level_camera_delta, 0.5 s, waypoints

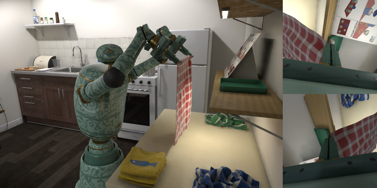R 164 116 987, 71 62 -32, -57 78 25, 2. L 285 114 1244, 72 61 -32, 56 -79 -25, 2. Base. Camera 1392, -1 27 96, 100 2 0

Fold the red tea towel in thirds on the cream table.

R525500510500501500498 L525500510500500500498 B500500500
